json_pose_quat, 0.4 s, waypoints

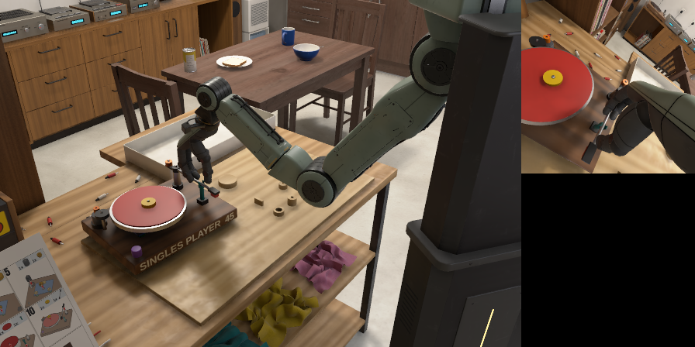R 506 409 144, -24 -14 -96, 84 47 -27, 44, tips 19 25 148, 31 88 150, 9 88 150, -14 48 79. Base. Camera -682 571 869, 82 -23 -52, -27 -96 0
{"arm": {"position": [0.506, 0.409, 0.144], "rotation": [0.069, -0.498, -0.856, 0.119], "gripper": 0.044, "thumb": [0.019, 0.025, 0.148], "index": [0.031, 0.088, 0.150], "middle": [0.009, 0.088, 0.150], "ring": [-0.014, 0.048, 0.079]}, "base": [0.000, 0.000, 0.000]}

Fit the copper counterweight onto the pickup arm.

{"arm": {"position": [0.514, 0.394, 0.175], "rotation": [0.048, -0.501, -0.860, 0.086], "ring": [-0.013, 0.048, 0.079]}}
